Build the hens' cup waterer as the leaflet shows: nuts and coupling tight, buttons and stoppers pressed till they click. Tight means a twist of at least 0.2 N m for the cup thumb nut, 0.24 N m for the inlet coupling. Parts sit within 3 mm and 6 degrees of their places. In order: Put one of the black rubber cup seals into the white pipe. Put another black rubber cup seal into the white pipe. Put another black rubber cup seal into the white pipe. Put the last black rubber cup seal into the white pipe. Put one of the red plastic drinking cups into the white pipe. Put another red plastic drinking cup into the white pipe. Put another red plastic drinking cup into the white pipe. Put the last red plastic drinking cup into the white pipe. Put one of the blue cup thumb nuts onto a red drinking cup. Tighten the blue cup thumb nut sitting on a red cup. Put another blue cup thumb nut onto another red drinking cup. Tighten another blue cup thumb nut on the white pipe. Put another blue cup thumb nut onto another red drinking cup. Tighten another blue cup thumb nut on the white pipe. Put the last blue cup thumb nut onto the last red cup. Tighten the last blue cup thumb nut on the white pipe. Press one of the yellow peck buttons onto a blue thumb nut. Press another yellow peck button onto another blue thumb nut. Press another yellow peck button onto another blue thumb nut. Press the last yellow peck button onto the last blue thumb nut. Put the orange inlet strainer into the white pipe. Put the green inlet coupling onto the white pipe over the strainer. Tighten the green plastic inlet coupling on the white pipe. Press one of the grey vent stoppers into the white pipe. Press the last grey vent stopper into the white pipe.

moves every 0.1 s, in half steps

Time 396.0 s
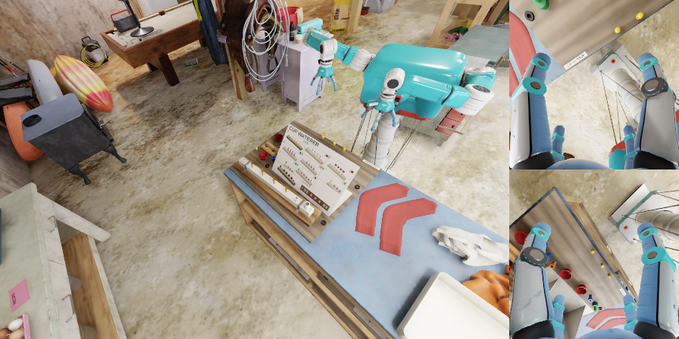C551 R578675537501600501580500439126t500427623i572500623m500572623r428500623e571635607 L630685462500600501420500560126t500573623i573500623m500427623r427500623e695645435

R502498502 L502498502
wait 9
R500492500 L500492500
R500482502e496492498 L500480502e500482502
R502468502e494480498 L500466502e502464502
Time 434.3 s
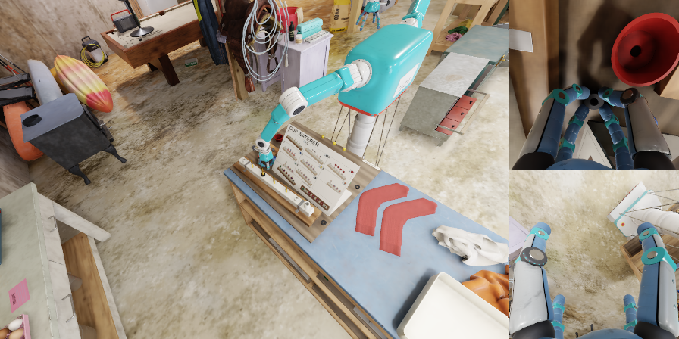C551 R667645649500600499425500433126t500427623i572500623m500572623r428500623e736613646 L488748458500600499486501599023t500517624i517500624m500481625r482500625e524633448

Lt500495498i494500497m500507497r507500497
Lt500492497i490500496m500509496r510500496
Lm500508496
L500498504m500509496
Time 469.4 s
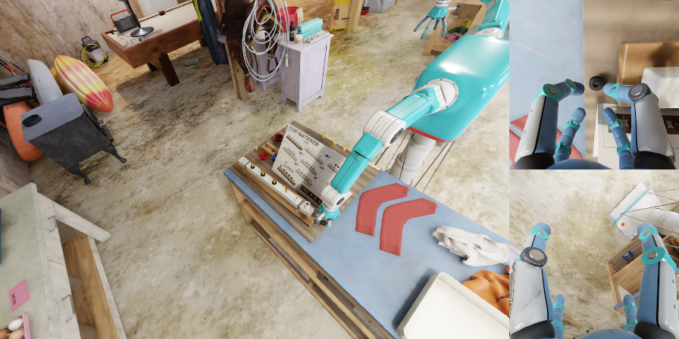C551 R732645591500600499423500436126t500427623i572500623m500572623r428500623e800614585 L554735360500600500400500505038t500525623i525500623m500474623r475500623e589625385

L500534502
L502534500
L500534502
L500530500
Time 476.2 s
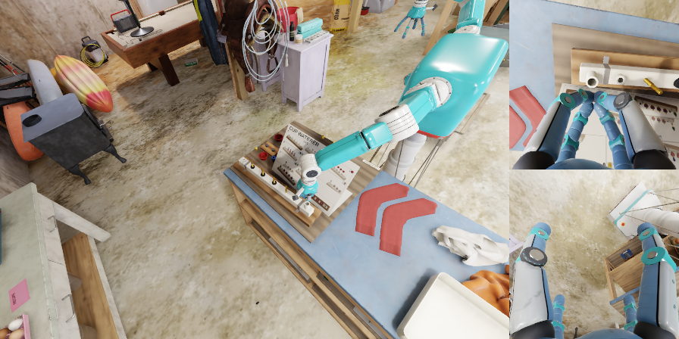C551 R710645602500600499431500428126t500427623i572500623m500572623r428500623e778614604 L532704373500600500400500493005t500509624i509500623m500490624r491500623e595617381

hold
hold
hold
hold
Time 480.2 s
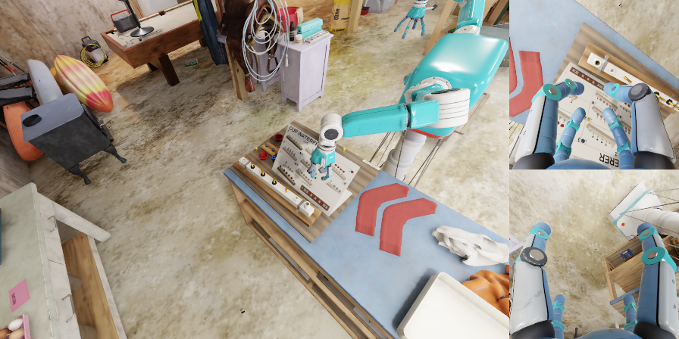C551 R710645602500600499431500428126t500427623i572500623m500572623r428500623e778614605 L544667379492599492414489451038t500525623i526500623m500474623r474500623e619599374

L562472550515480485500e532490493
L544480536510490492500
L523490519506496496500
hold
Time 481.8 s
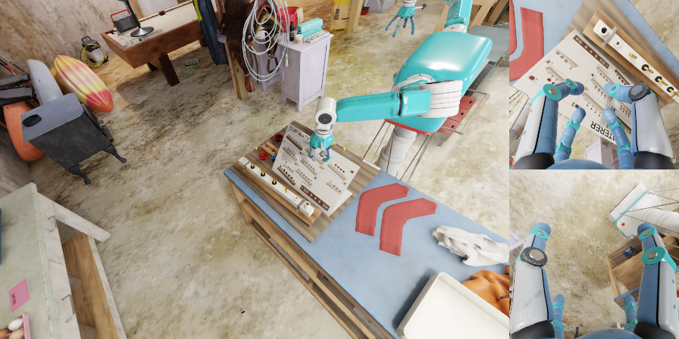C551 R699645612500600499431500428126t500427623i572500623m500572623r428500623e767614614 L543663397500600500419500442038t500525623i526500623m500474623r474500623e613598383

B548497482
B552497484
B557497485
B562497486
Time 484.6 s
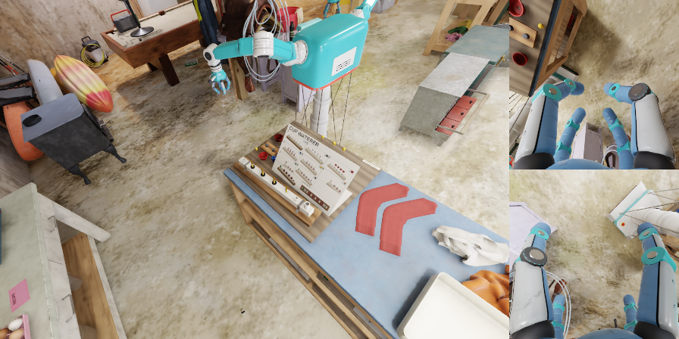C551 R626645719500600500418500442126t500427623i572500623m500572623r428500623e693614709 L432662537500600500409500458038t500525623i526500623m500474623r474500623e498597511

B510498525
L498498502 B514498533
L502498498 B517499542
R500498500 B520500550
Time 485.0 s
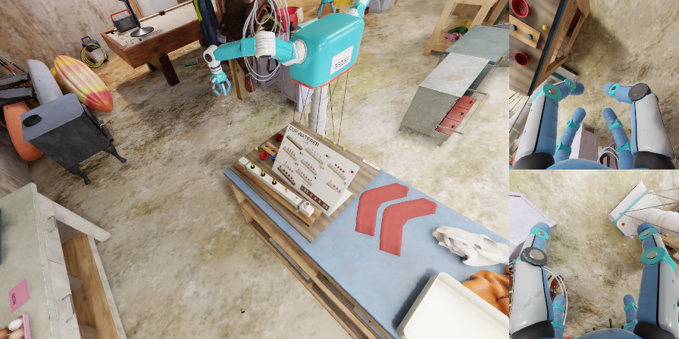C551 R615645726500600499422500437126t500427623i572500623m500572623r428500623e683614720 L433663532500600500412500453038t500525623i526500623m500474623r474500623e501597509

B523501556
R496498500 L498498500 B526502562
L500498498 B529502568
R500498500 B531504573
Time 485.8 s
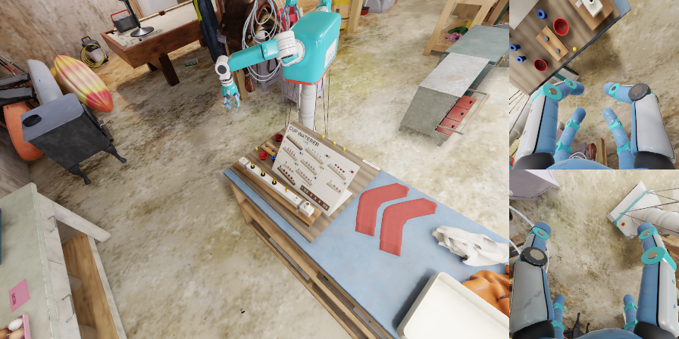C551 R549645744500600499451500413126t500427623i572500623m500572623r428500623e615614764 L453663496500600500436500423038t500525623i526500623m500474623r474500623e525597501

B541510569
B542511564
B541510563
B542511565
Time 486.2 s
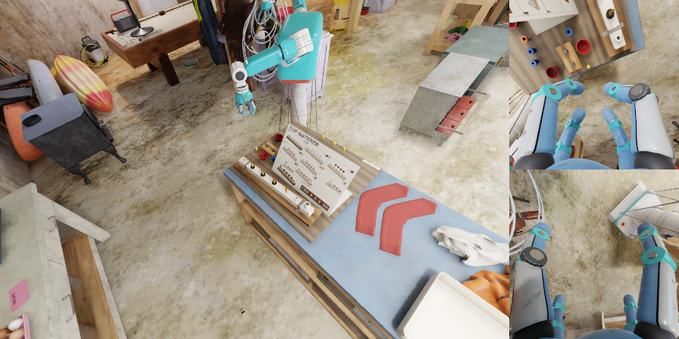C551 R502645742501600500475500403126t500427623i572500623m500572623r428500623e561614778 L473663478500600500458501409038t500525623i526500623m500474623r474500623e541597501

B543514563
B545515564
L494502494 B545515566
B545514567
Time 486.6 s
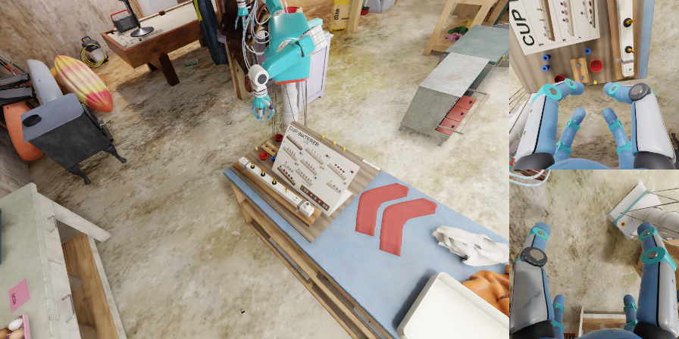C551 R458645729501600500500500400126t500427623i572500623m500572623r428500623e506614779 L494663466500600501481501402038t500525623i526500623m500474623r474500623e555597505

R504498504 B545516564
B544518561
B542518562
B540518561
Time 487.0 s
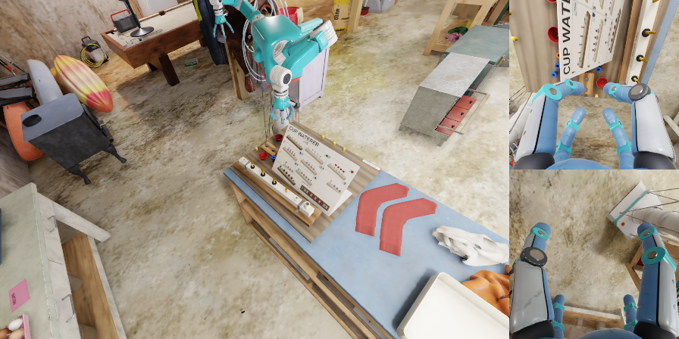C551 R418645706501600500524500403126t500427623i572500623m500572623r428500623e452614766 L517663460500600501505501400038t500525623i526500623m500474623r474500623e566597512

B539520555
B537522550
L498502494 B534522548
B531523545
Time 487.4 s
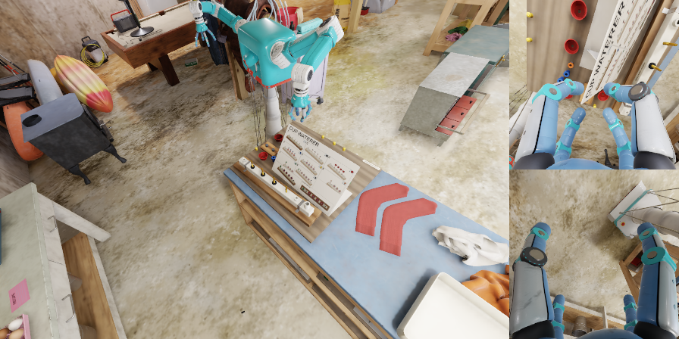C551 R387645679501600500544500410126t500427623i572500623m500572623r428500623e408614744 L537663459500600501527501404038t500525623i526500623m500474623r474500623e574597521

B529524539
L500496502 B527526533
B524527530
R502498498 B520527525
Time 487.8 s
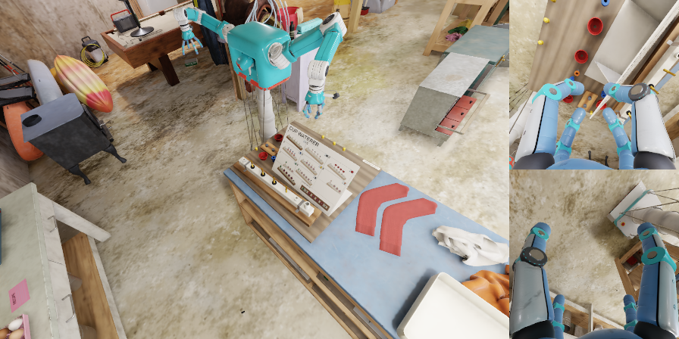C551 R370645657501600500557500418126t500427623i572500623m500572623r428500623e378614722 L551663462500600500541500409038t500525623i526500623m500474623r474500623e579597529

B517528519
L502496504 B514530512
B511531506
R502496500 L500500498 B508531501
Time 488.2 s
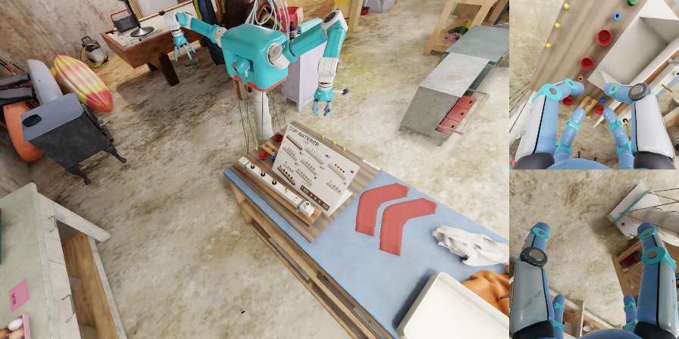C551 R360645639501600500566500425126t500427623i572500623m500572623r428500623e362614706 L561663465500600500551500414038t500525623i526500623m500474623r474500623e581597534

B505532495
B503532491
B502532491
L502498500 B508532492
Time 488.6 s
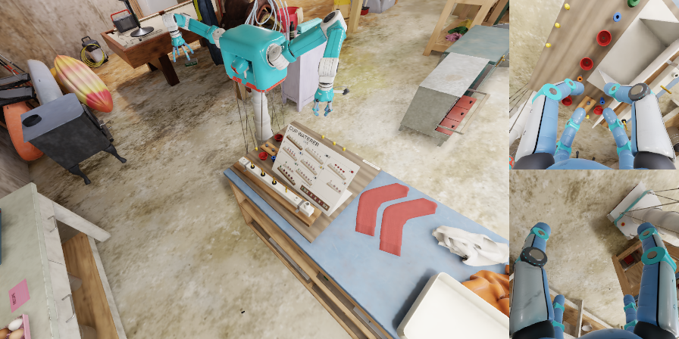C551 R358645636501600500567500426126t500427623i572500623m500572623r428500623e360614704 L561663464500600500552500415038t500525623i526500623m500474623r474500623e580597533

B519532495
B531530486
R492502492 B541529481
B550528479
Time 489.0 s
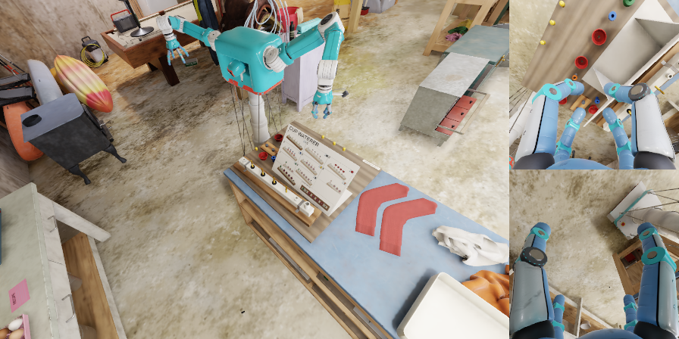C551 R349645623500600500569500428126t500427623i572500623m500572623r428500623e349614692 L557663458500600500554500416038t500525623i526500623m500474623r474500623e574597527

L496498498 B557527479
B562526478
B565525478
B566524478
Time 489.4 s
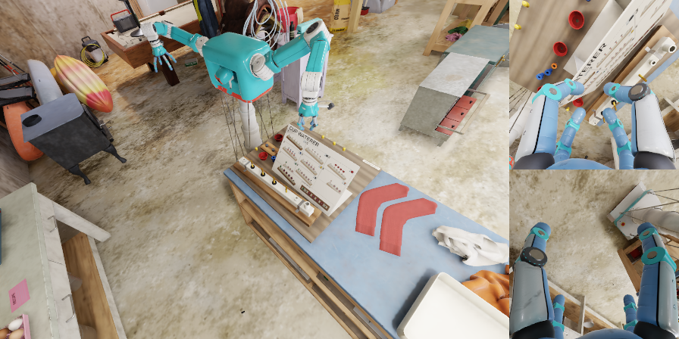C551 R330645605500600500569500428126t500427623i572500623m500572623r428500623e330614673 L538663440500600500554500416038t500525623i526500623m500474623r474500623e555598509

B564523479
B560522479
B553521478
R504496506 B545520477
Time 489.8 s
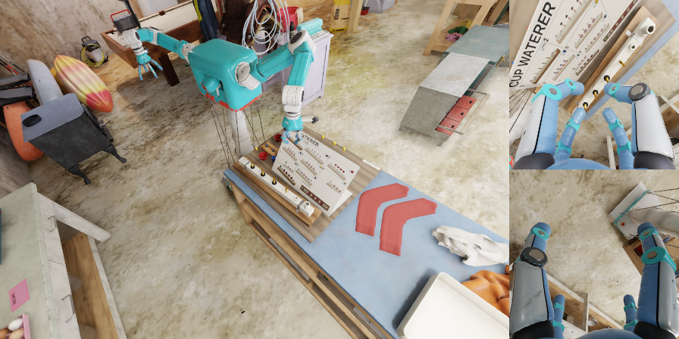C551 R311645586501600500569500428126t500427623i572500623m500572623r428500623e312614655 L520663422500600501555500416038t500525623i526500623m500474623r474500623e537598492

B534520477
B523520477
B512520477
hold
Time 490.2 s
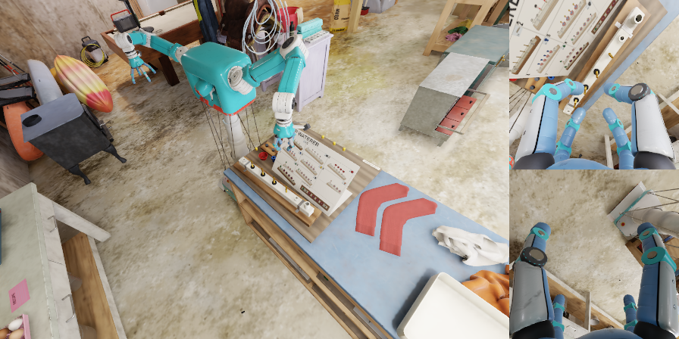C551 R304645581501600500568500427126t500427623i572500623m500572623r428500623e306614650 L511663413500600501554500416038t500525623i526500623m500474623r474500623e529597483

hold
hold
hold
hold
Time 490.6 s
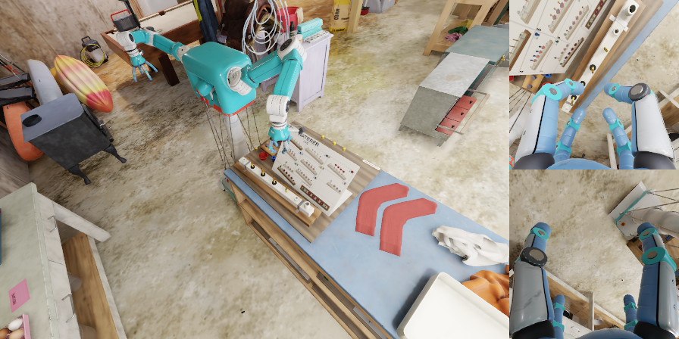C551 R305645584501600500566500425126t500427623i572500623m500572623r428500623e309614653 L508663411500600500551500414038t500525623i526500623m500474623r474500623e527598480

L502498502
hold
hold
hold
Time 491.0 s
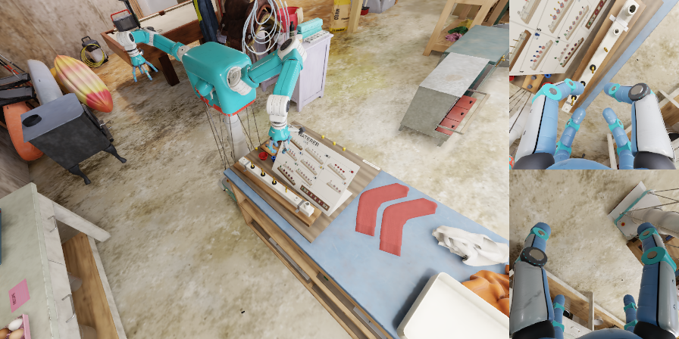C551 R306645584501600500566500425126t500427623i572500623m500572623r428500623e309614653 L508663412500600500551500414038t500525623i526500623m500474623r474500623e527597480

B503500498
B514500492
B530500485
B542499474
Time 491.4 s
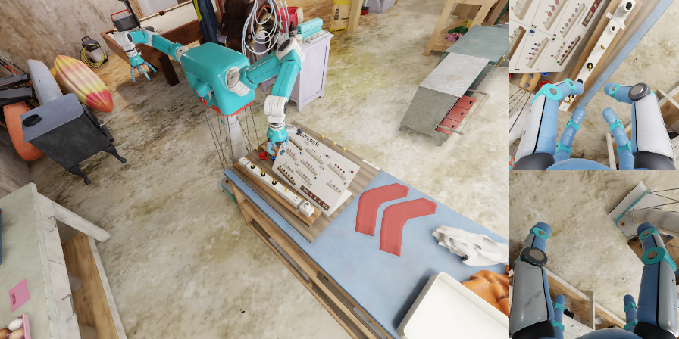C551 R302644582500600500566500425126t500427623i572500623m500572623r428500623e304614649 L504662408500600500551500414038t500525623i526500623m500474623r474500623e522597475

L486502489 B549497461
R494500500 B552497459
B547497464
B537496475
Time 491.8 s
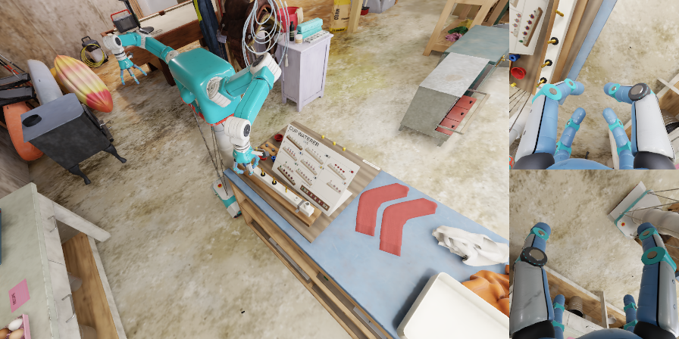C551 R287645578501600500558500419126t500427623i572500623m500572623r428500623e298614646 L470663385500600500542500409038t500525623i526500623m500474623r474500623e497598451

B523495486
R506496504 L508496506 B511494500
R510496506 B507494512
L508496506 B511494519
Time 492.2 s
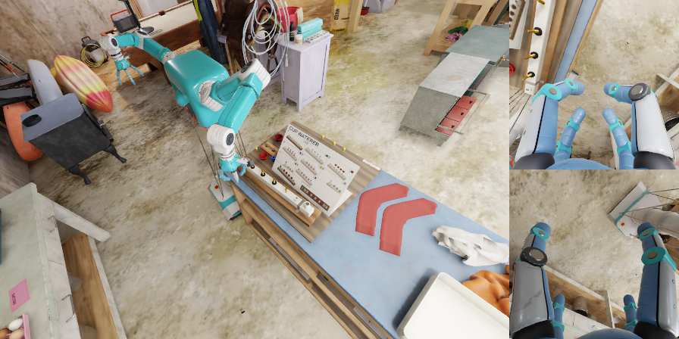C551 R283645578500600500556500417126t500427623i572500623m500572623r428500623e295614645 L461663379500600500540500408038t500525623i526500623m500474623r474500623e489597445

B518494529
L490500494 B523495542
R492500492 L494500496 B529496558
L506498502 B535497568
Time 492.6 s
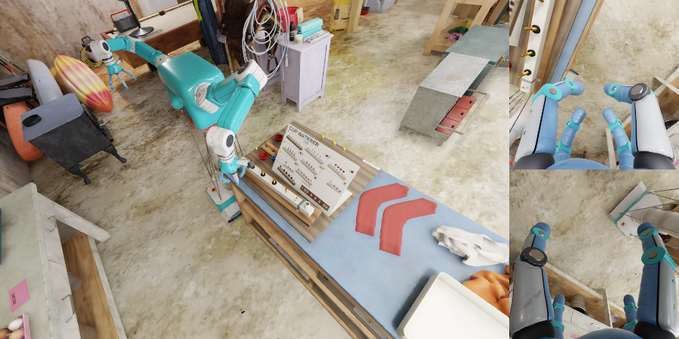C551 R272645564501600500561500420126t500427623i572500623m500572623r428500623e281614632 L461663377500600500545500411038t500525623i526500623m500474623r474500623e486597444

R502496500 B540499573
B545502579
B550502584
L500500498 B554503587
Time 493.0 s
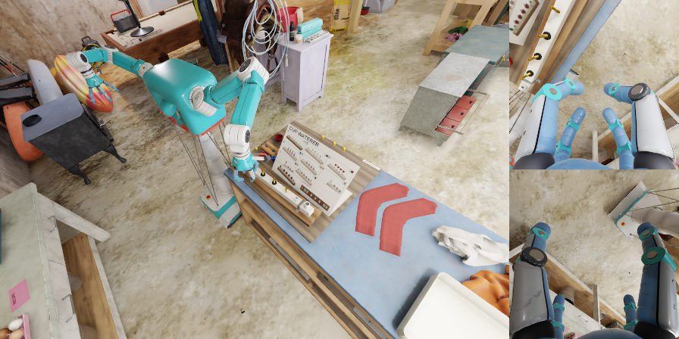C551 R256645530501600500574500432126t500427623i572500623m500572623r428500623e252614598 L475663379500600500560500420038t500525623i526500623m500474623r474500623e487597450

L502496504 B558505590
B562508589
R502498492 B563508588
B564508588
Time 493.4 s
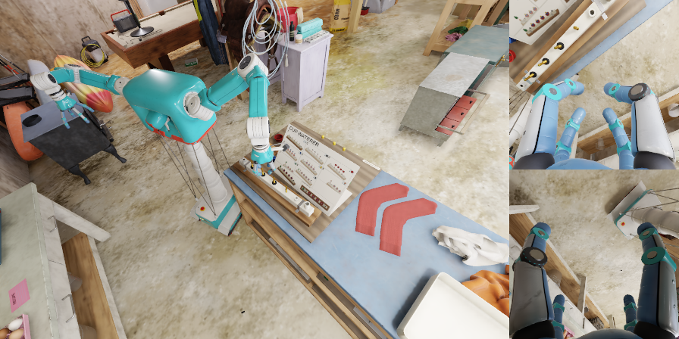C551 R243645478500600500588500453126t500427623i572500623m500572623r428500623e222614544 L492663386500600501578501437038t500525623i526500623m500474623r474500623e486597458

B565510585
B566512574
B565513566
L504502494 B564512564
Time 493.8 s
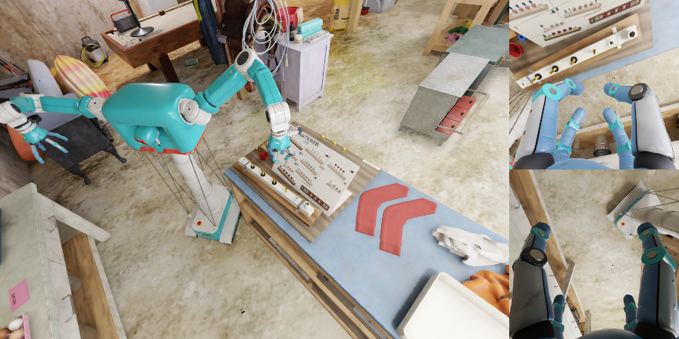C551 R243645420500600501598500478126t500427623i572500623m500572623r428500623e205614477 L508663400500600500592500461038t500525623i526500623m500474623r474500623e483597467

L498496502 B562513562
B560514555
L502500500 B558516550
B555516548
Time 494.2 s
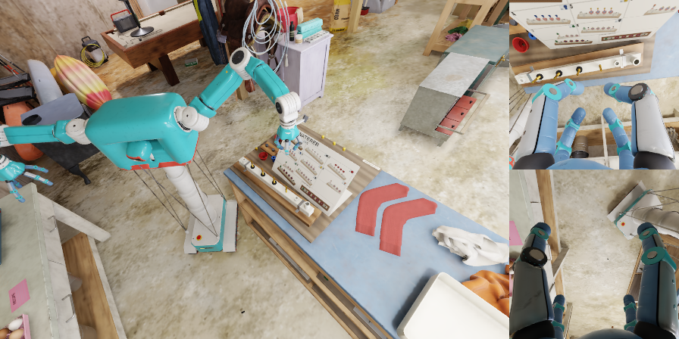C551 R254645371500600501600500501126t500427623i572500623m500572623r428500623e204614418 L517663412500600500598500483038t500525623i526500623m500474623r474500623e478597471

B551516545
R496498506 B547517538
L500498502 B542518529
B536519522
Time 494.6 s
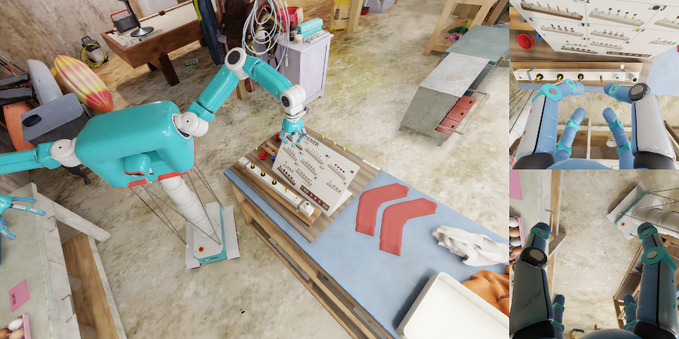C551 R270645335500600501598500519126t500427623i572500623m500572623r428500623e213614372 L522663421500600500600500500038t500525623i526500623m500474623r474500623e473597473

L502498500 B529519517
L498496502 B523520508
R496496506 B516521499
B509522492
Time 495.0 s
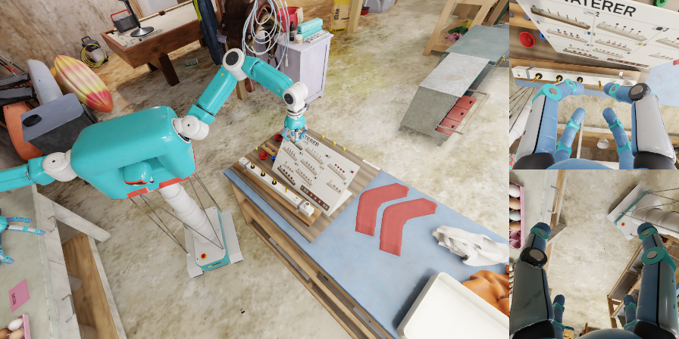C551 R281645317500600501596500528126t500427623i572500623m500572623r428500623e221614349 L524663425500600500600500509038t500525623i526500623m500474623r474500623e470597473

B504522484
R496496508 L498496504 B507522475
L498496500 B516521467
B528520448
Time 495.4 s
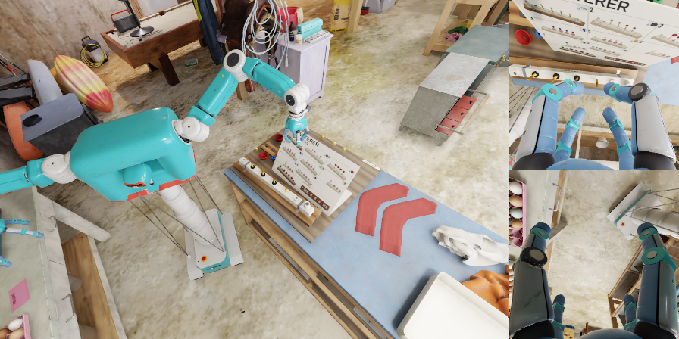C551 R281644315500600500596500527126t500427623i572500623m500572623r428500623e221614346 L525662420500600500600500508038t500525623i526500623m500474623r474500623e472597466

R502502488 L501500484 B539518428
B548517416
L500498498 B554515406
R500496504 B558511402
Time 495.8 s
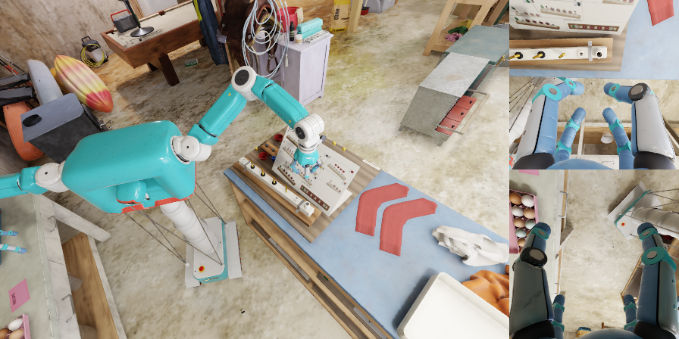C551 R271645305500600500599500512126t500427623i572500623m500572623r428500623e217614346 L529663372500600500600500493038t500525623i526500623m500474623r474500623e484598427

B558509401
B555508404
B549506411
B540503426
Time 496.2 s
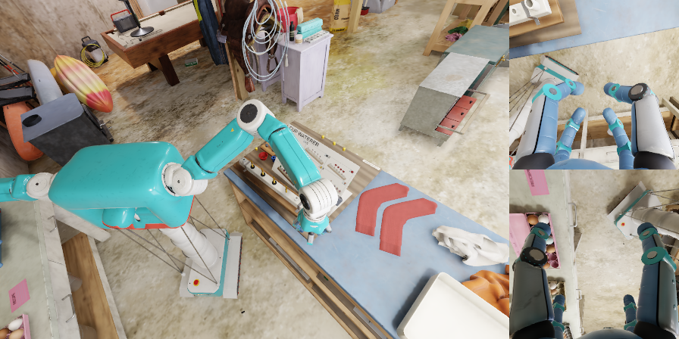C551 R259645299500600501600500494126t500427623i572500623m500572623r428500623e213614351 L524663319500600501597500476038t500525623i526500623m500474623r474500623e490598377

B530501441
R498498502 L498496506 B518500460
B503499474
B489498474
